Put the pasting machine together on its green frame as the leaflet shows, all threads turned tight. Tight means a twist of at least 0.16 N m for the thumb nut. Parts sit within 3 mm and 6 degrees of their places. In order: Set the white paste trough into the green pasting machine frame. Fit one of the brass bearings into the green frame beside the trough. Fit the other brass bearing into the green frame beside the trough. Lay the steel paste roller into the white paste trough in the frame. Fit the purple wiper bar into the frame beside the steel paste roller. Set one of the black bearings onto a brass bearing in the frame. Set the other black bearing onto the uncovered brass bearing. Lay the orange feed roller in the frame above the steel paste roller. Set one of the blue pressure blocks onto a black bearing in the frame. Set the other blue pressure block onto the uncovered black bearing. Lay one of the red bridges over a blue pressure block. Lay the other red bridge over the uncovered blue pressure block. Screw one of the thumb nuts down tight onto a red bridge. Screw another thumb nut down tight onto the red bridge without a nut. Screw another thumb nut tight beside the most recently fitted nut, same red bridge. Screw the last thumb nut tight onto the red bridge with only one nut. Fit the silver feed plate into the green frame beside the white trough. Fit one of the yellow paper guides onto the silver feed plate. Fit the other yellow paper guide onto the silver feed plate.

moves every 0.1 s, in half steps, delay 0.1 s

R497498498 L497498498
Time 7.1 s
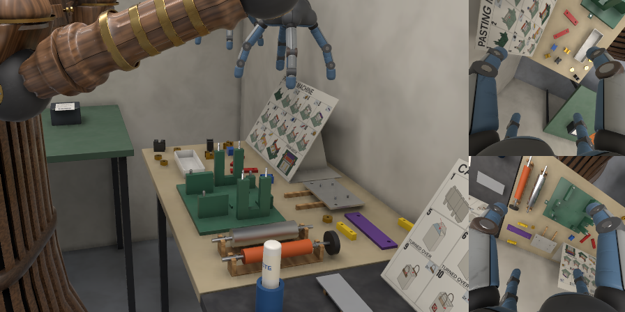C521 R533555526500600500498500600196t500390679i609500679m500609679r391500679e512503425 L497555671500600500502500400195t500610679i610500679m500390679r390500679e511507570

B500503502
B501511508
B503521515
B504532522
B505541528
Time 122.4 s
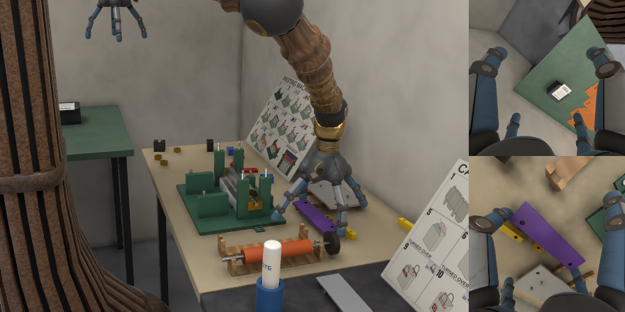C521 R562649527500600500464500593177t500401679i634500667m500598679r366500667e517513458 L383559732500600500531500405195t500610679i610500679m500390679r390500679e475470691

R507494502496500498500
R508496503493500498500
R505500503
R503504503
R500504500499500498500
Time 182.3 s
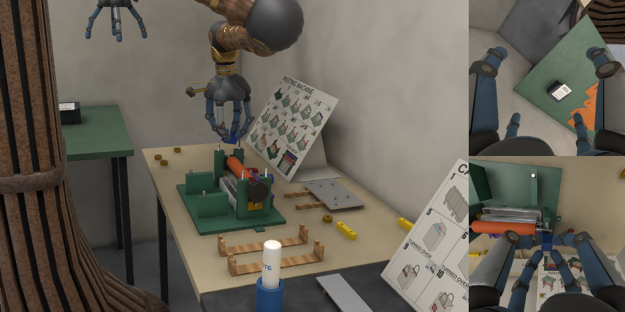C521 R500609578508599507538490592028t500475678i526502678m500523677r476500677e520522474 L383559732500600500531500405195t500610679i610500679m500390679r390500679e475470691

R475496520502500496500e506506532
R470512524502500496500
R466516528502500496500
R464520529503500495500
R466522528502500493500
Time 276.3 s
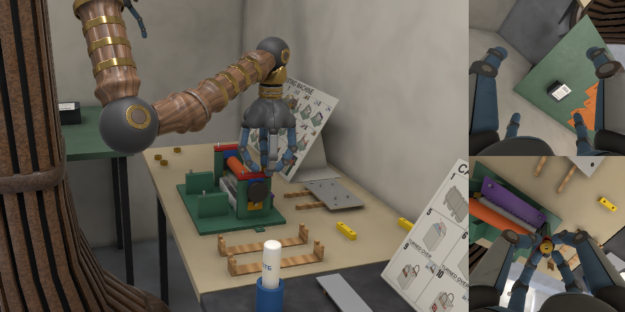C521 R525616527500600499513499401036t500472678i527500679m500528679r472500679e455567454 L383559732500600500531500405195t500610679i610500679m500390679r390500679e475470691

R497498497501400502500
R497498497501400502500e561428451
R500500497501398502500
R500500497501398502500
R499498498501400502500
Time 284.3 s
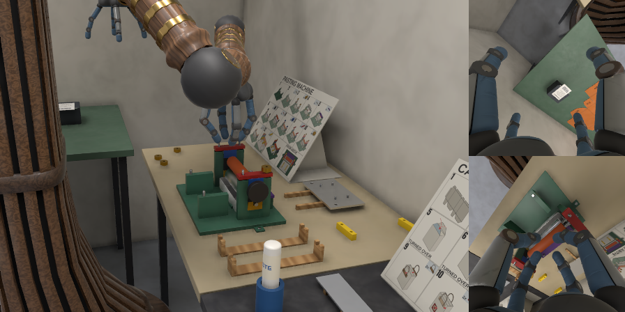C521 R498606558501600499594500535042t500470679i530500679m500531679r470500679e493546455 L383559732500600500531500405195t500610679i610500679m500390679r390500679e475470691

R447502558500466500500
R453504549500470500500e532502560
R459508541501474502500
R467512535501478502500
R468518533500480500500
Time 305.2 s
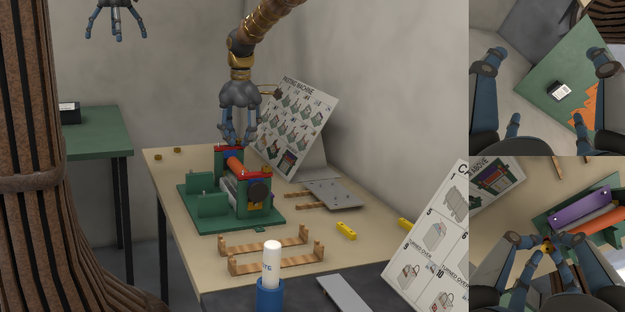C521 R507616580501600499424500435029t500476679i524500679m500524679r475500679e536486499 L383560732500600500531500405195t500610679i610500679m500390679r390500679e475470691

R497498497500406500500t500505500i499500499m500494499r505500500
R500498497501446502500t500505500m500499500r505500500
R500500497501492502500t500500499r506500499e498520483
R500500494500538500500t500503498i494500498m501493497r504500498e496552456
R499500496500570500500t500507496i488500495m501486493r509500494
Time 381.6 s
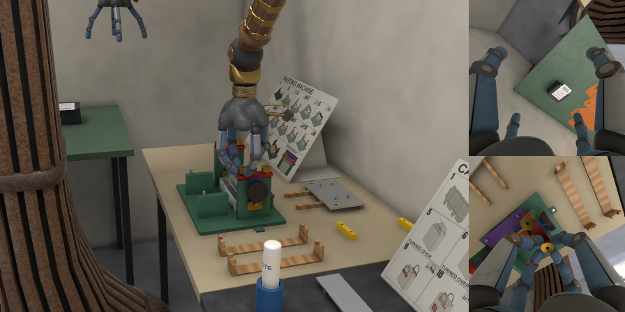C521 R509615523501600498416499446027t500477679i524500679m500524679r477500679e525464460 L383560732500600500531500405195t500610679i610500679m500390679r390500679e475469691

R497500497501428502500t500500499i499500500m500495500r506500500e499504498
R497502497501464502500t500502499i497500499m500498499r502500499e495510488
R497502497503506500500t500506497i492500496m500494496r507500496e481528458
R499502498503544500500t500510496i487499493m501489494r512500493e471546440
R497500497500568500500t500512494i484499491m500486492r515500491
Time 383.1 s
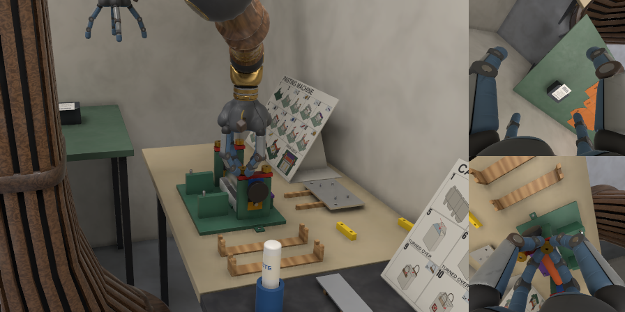C521 R510616523500600500436500577021t500480679i521500678m499520678r480500679e495505427 L383559732500600500531500405195t500610679i610500679m500390679r390500679e475470691

R495498497500604500500
R493500498498604501500
R494500500498606501500t500510495m502485492
R494500500498606501500
R494500500499598498500e448566517
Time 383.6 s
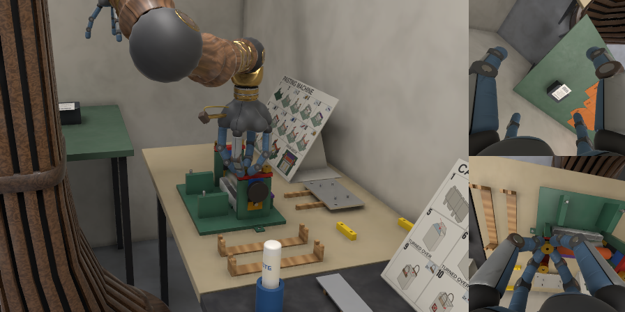C521 R510616522499600501541500591021t500481679i521500679m499521679r481501679e476528425 L383559732500600500531500405195t500610679i610500679m500390679r390500679e475470691

R494498500499588498500
R494500500498584501500
R494500500498590501500
R494498500500600500500
R496498501500604500500
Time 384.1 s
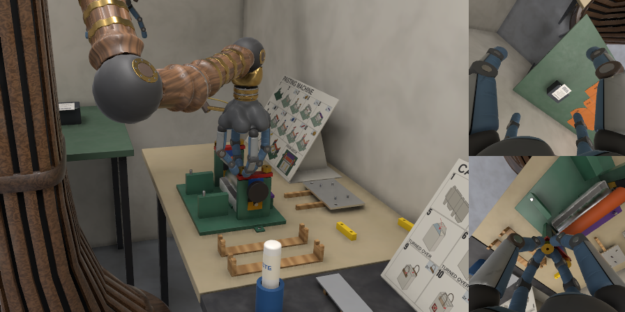C521 R509616522499600500593500536021t500481679i521500679m500521679r481501678e460546430 L383559732500600500531500405195t500610679i610500679m500390679r390500679e475470691

R496500501498604501500
R497500500497606500500i485499493m500485492r514498493
R497498500497604500500
R497498500497600500500
R497500500499594498500e458544561
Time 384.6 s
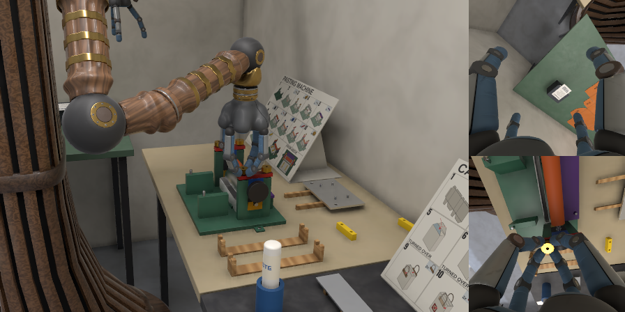C521 R509616522500600501580501440021t500480679i522500679m501521679r481501678e441566446 L383559732500600500531500405195t500610679i610500679m500390679r390500679e475470691

R497500500500590500500e479522534
R497498497498590501500e498508513
R497500497498590501500t500506497i491500496m500492496r508499496e504502505
R499500498500590500500t500501500i499500500m500499500r501500500e504502502
R497498497499582498500t500499500i501500500m500501500r499500500e504500502
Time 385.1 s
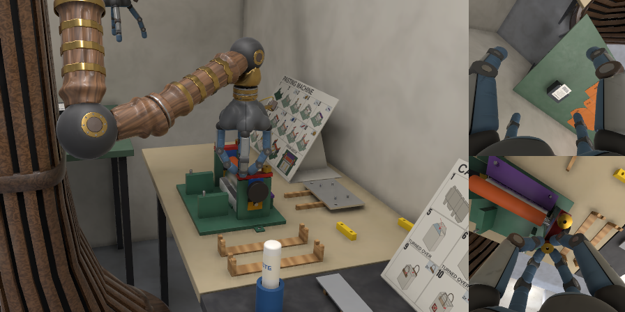C521 R509616523499600501495501400022t500480679i522500679m500521679r481500679e434572455 L383559732500600500531500405195t500610679i610500679m500390679r390500679e475470691

R497500497500548500500t500499500i501500500m500502500r499500500
R499500498500514500500t500499499i502501499m500502499r498500499e504500502
R499500498t500498499i502501499m500503500r497500499
Rt500494499i505501499m500505500r493500500
Ri504500500
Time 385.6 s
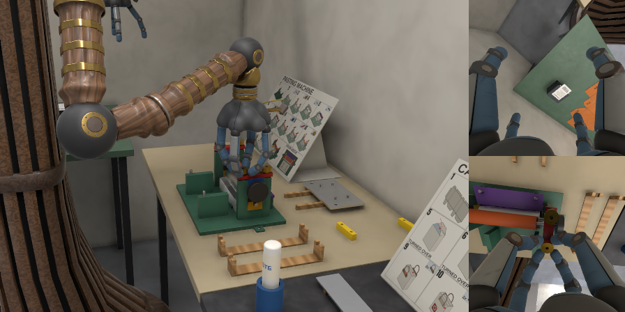C521 R509616523500600500466500406028t500476679i525500679m501524678r478500678e435572454 L383559732500600500531500405195t500610679i610500679m500390679r390500679e475470691

Rt500497500i502500500
R497498497500490500500
R499500498500452500500
R499500498500412500500
R500500497500398500500
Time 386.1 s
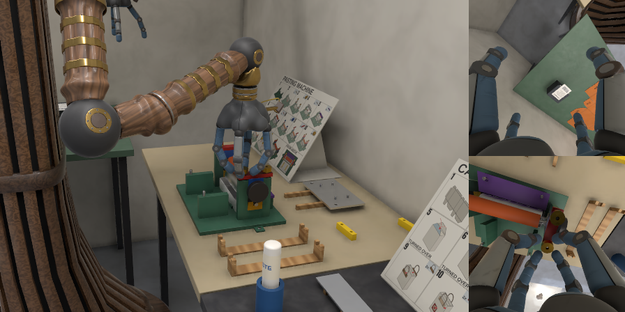C521 R509616523500600500491500400036t500472679i528500679m501527679r472500679e437569451 L383560732500600500531500405195t500610679i610500679m500390679r390500679e475470691

R500498497503396500500m499500500
R499498498503396500500
R499498498503396500500
R499498498501396502500e577420451
R499498498501398502500
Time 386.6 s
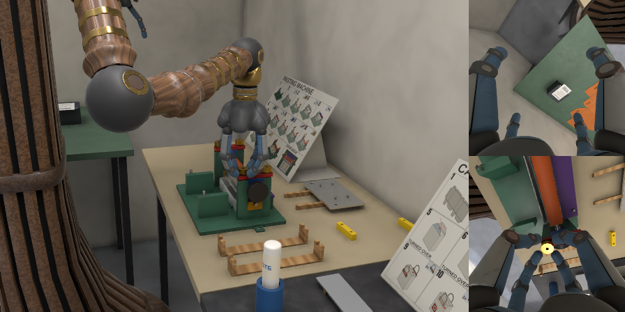C521 R509616522500600500580500440036t500472679i528500679m500527679r472500679e456551433 L383559732500600500531500405195t500610679i610500679m500390679r390500679e475470691

R497498500503398500500
R497498497503396500500
R497500497500396500500e576414484
R499500498500398500500
R498498501501398502500
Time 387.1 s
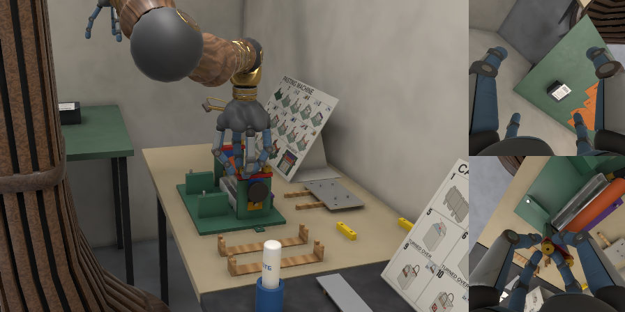C521 R509616522500600499594500535036t500472679i528500679m500527679r472500679e477528425 L383559732500600500531500405195t500610679i610500679m500390679r390500679e475470691

R499498498501396502500
R497498500501396502500
R497498500501396502500e568416520
R499498498502396499500
R499498498502398499500
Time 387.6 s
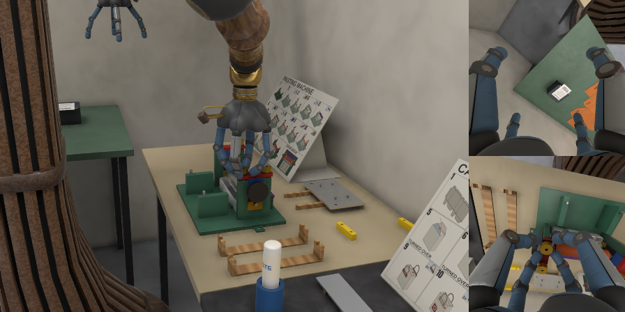C521 R509616522500600500520500598036t500472679i528500679m500527679r472500679e496505427 L383559732500600500531500405195t500610679i610500679m500390679r390500679e475470691

R497498500500398500500
R497498500500396500500
R499498498500396500500e559420555
R499498498500396500500
R498498501500396500500
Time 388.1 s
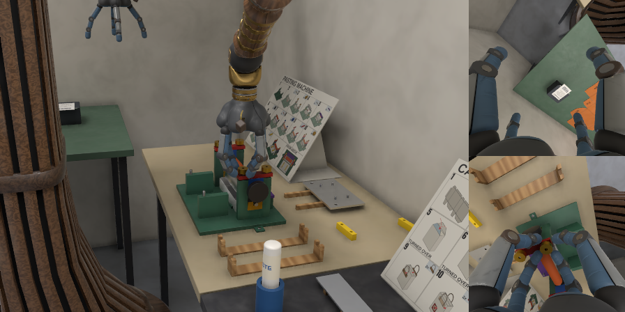C521 R509616522500600500427500569036t500472679i528500679m500527679r472500679e512484438 L383559732500600500531500405195t500610679i610500679m500390679r390500679e475470691

R497498500500398500500
R499498498498398501500
R499498498500398500500t500503500i497500500m500497500r504500500e537444572
R499498498500404500500t500505500i495500500m500496500r505500500e519470539
R499498498500408500500t500505500i495500500m500496500r505500500e506490513
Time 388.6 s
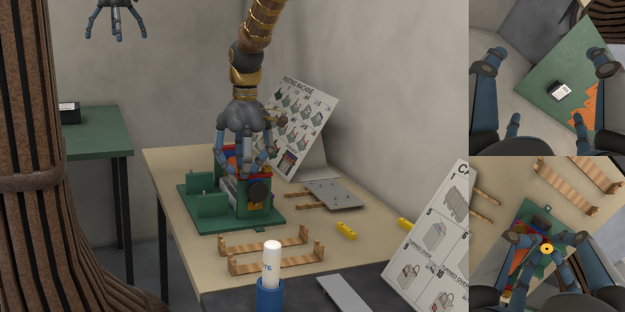C521 R509616523500600500403500476033t500474679i527500679m500526679r474500679e524466457 L383560732500600500531500405195t500610679i610500679m500390679r390500679e475469691

R497500497500410500500t500505500i495500500m500495500r506500500e502500506
R497500497500410500500t500505500i495500500m500495500r506500500e504498507
R497500497500430500500t500500499i499500500m500495500r506500500e500504500
R499500498500468500500t500499499m500495500r501500499e495512488
R499500498500512500500t500505498i493500497m501495497r507500496e481532458
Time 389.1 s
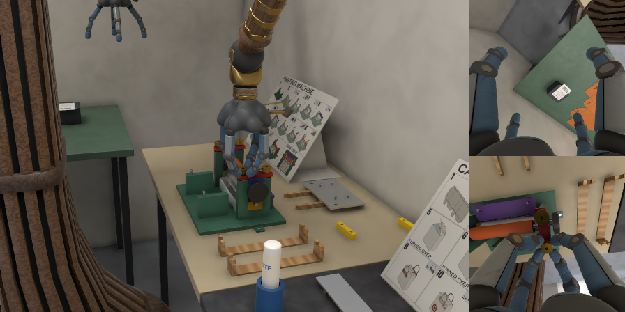C521 R509616522500600500445500416024t500477679i523500680m500521680r480500680e524465458 L383560732500600500531500405195t500610679i610500679m500390679r390500679e475470691

R500500497500548500500t500510497i487499494m501490494r512500493
R500500497500568500500t500512495i483500491m500485491r517500491e468552443
R497500497500584500500
R497498497500598500500m499485492r517499491
R497498497499602498500t500511494i485501492m499486492
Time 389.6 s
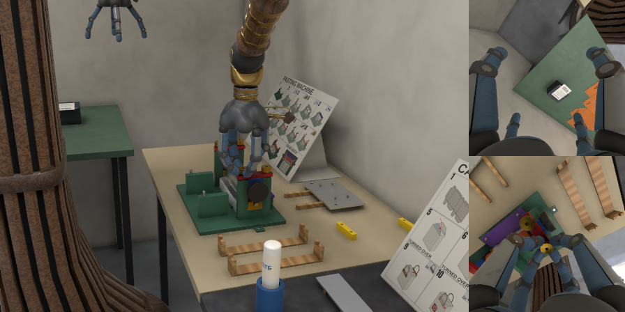C521 R509616523499600500413500451021t500479679i521500679m500520679r480501679e516477444 L383559732500600500531500405195t500610679i610500679m500390679r390500679e475470691

R497500497499604498500
R497498497500604500500
R497498497500604500500
R497500497499604498500
R497498497499604498500
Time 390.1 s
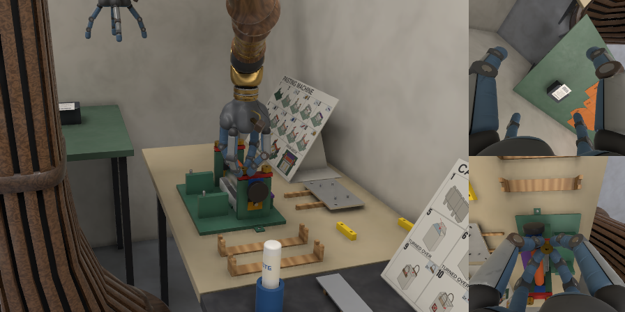C521 R509616523500600500417499556021t500480679i520501679m499520679r480501679e501497430 L383559732500600500531500405195t500610679i610500679m500390679r390500679e475470691

R496498495500604500500
R496498498500604500500
R496498498498604501500
R496498498500604500500
R496498498499604498500
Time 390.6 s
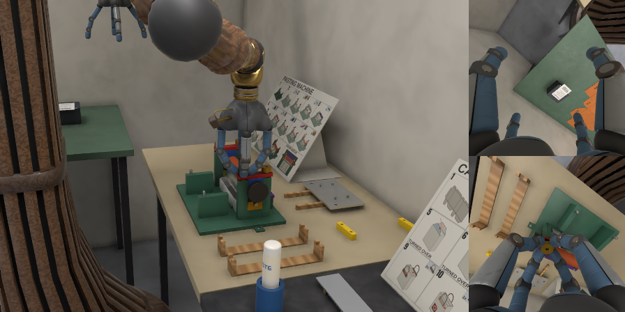C521 R509616522499600501504499600021t500480678i520501679m499521679r480501679e483520424 L383559732500600500531500405195t500610679i610500679m500390679r390500679e475470691

R496498498497604500500
R496498498498598501500e446566518
R497498497500588500500
R496498498499586498500
R496498498499594498500
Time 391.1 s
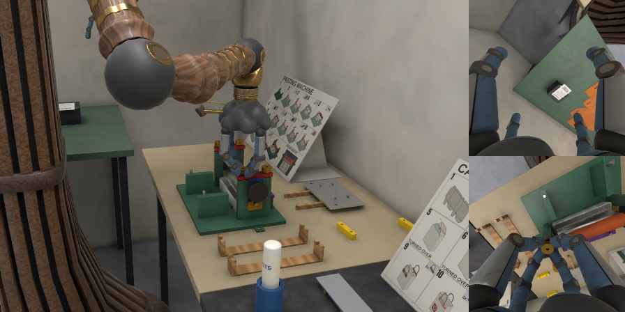C521 R509616522500600501583500556021t500481678i521501679m500521679r481501679e466540427 L383559732500600500531500405195t500610679i610500679m500390679r390500679e475470691

R497498497500600500500
R497498497500604500500
R496498498497604500500
R499498498497604500500
R499498498500602500500i484501492m497485493r515499492
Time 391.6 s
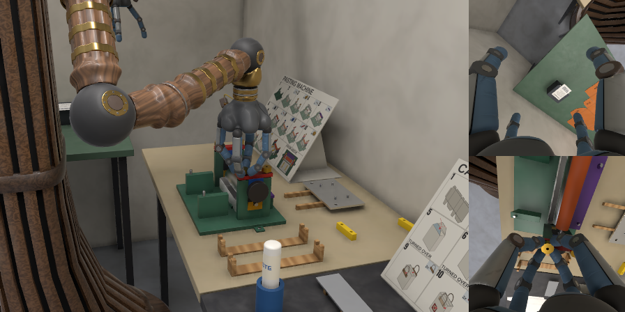C521 R509616522500600501596500472021t500481678i521501679m501521679r481501679e446560440 L383559732500600500531500405195t500610679i610500679m500390679r390500679e475470691

R497498497500596500500
R497498497497592500500e467536553
R497498497497590500500e491516526
R497498497498590501500m498486492r514499492e502504506
R497498497500590500500t500505498i492501497m499493497r507500497e506500500
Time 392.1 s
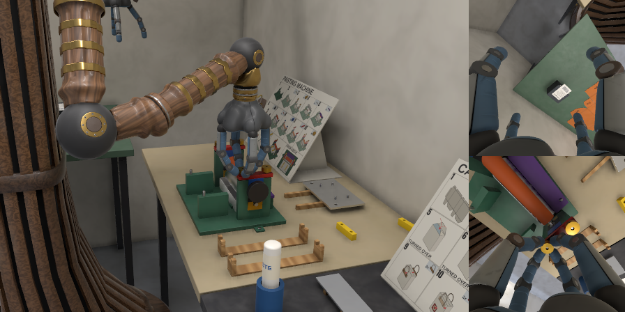C521 R509616523500600501526501403021t500480679i521501679m500520679r481501679e434572454 L383560732500600500531500405195t500610679i610500679m500390679r390500679e475470691

R497498497499590498500t500499500i501500500m501500500r500501500e506498500
R497498497500574500500m500501500r499500500e506500500
R497500497500538500500t500499499i502501499m500502499r499500499
Rt500499499i502501499m499502499r498500499
R499500498500500500500t500498499i503501499m500504500r497500499
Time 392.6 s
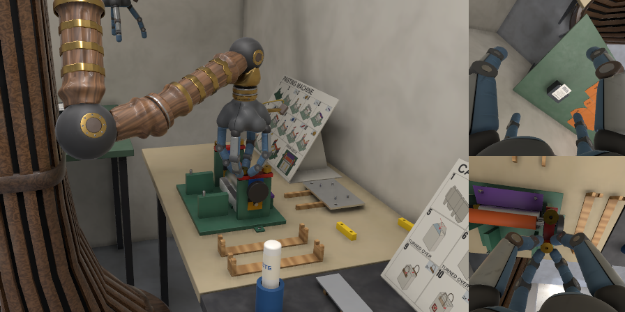C521 R509616522500600500466500406025t500477679i523500679m501521679r479501680e434572454 L383560732500600500531500405195t500610679i610500679m500390679r390500679e475470691

Rt500495500i505500500m500506501r493499500
Rt500495500i503499500r494499500
Rt500498500m500503500
hold
hold
R499498498500456500500
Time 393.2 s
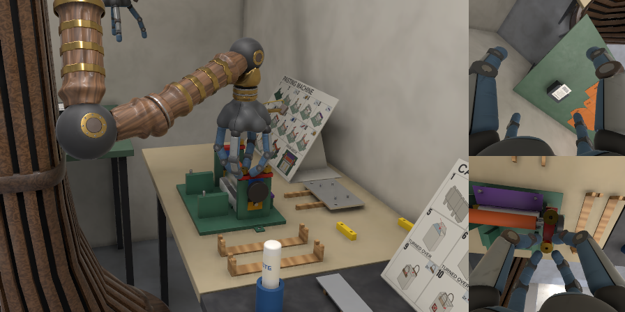C521 R509616522500600500466500406036t500472679i528500679m500528679r472500679e434572455 L383559732500600500531500405195t500610679i610500679m500390679r390500679e475470691

R499498498500410500500
R499500498500396500500e570436425
R500500497502396499500
R500498497503396500500
R499498498501396502500
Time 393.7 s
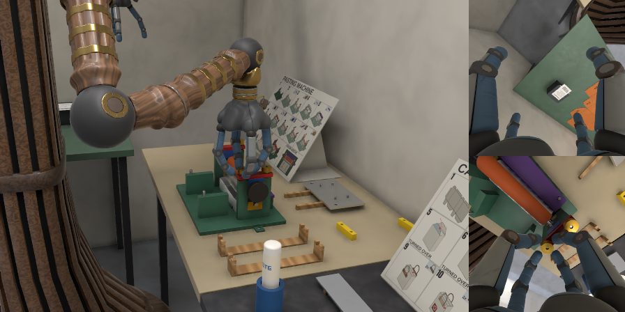C521 R509616522500600499538499408036t500472679i528500679m500528679r472500679e448559439 L383559732500600500531500405195t500610679i610500679m500390679r390500679e475470691

R497498500501396502500
R499498498503396500500
R499498498503396500500e576416468
R499498498500396500500
R499500498500396500500
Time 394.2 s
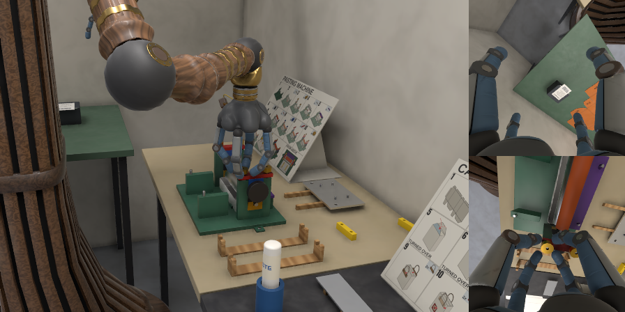C521 R509616522500600500599500484036t500472679i528500679m500528679r472500679e468538427 L383559732500600500531500405195t500610679i610500679m500390679r390500679e475470691

R499498498501398502500
R497498500501398502500e571416499
R500498500501396502500
R499498498501396502500
R499498498501398502500
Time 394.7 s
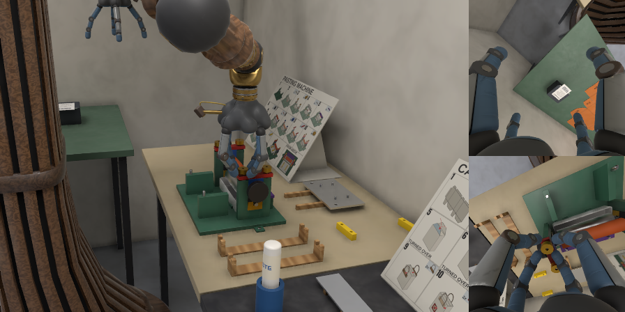C521 R509616523500600500566500575036t500472679i528500679m500528679r472500679e488514426 L383559732500600500531500405195t500610679i610500679m500390679r390500679e475470691

R497498500502398499500e565420528
R497498500500396500500
R497498500500396500500
R499498498501396502500
R499498498501396502500
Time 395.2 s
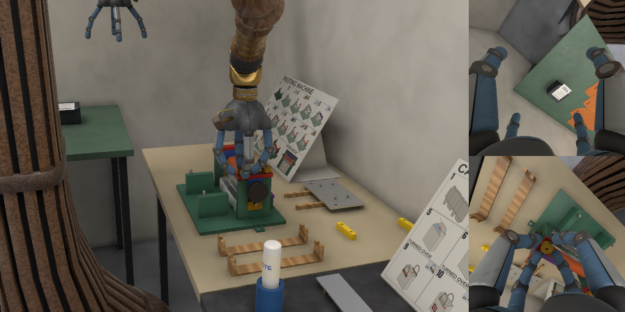C521 R509616523500600500472500596036t500472679i528500679m500528679r472500679e506492433 L383559732500600500531500405195t500610679i610500679m500390679r390500679e475470691

R499498498500398500500
R497498500500398500500e552428566
R497498500500396500500
R497498500500396500500
R499498498500398500500t500502500i498500500m500497500r503500500
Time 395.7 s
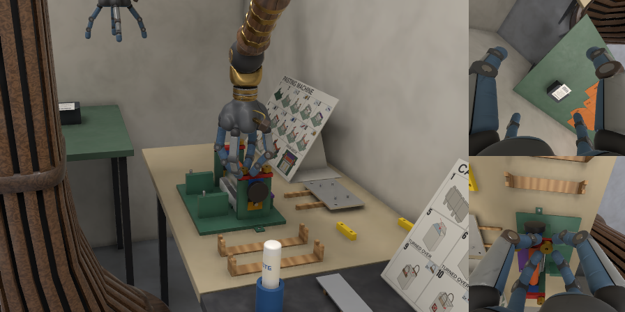C521 R509616522500600500404500527036t500472679i528500679m500528679r472500679e520472449 L383559732500600500531500405195t500610679i610500679m500390679r390500679e475470691

R499498498500404500500t500504500i495500500m500495500r505500500e521468545
R499498498500408500500t500504500m500495500r505500500e506492513
R497500497500410500500t500504500i495500500m500495500r505500500e502502506
R497500497500410500500t500504500i495500500m500495500r505500500e501502502
R499500498500428500500t500504500i495500500m500494500r505500500e500504500
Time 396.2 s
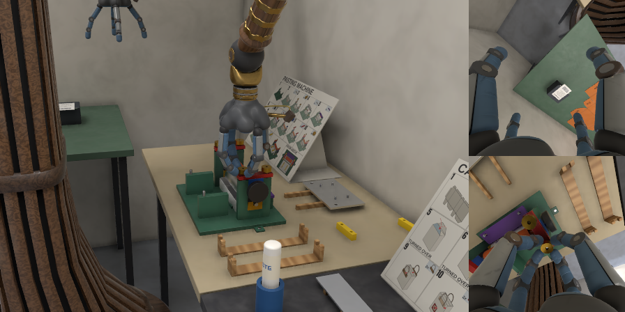C521 R509616523500600500421500439026t500477679i523500679m500523679r477500679e524464459 L383559732500600500531500405195t500610679i610500679m500390679r390500679e475469691

R498498501500464500500t500499500i500500499m500497500r501500500e498508494
R497498500500506500500t500503498i494499497m500494497r506500497e485528468
R497500500500544500500t500507496i488499494m500488493r512500494e474548446
R499498498500568500500t500510494i483500491m499484490r515500491
R499498498502582499500t500510495i484501492m499485491
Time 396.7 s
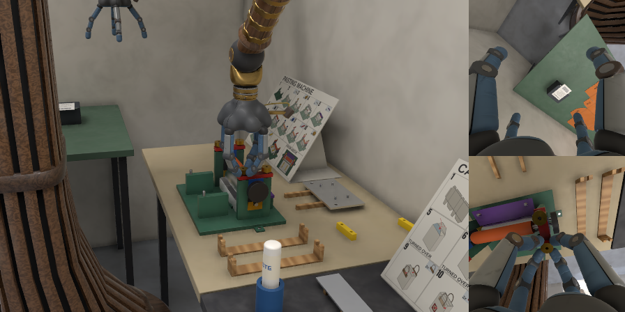C521 R509616523500600500438499421023t500478679i522499679m501520680r479500679e521470451 L383559732500600500531500405195t500610679i610500679m500390679r390500679e475470691

R497498500500596497500i485502492m499486492
R497496500499602498500t500509496
R499498498500604500500
R499498498500604500500r514499493
R497496500500604500500
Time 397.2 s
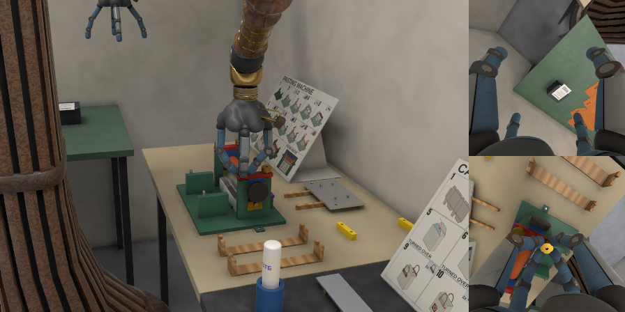C521 R509616523500600500400500507021t500479678i520500679m500520679r480500678e509488436 L383559732500600500531500405195t500610679i610500679m500390679r390500679e475470691

R497498500499604498500
R497498500500604497500
R497498500502602499500
R497498500500602500500
R499496498500604500500
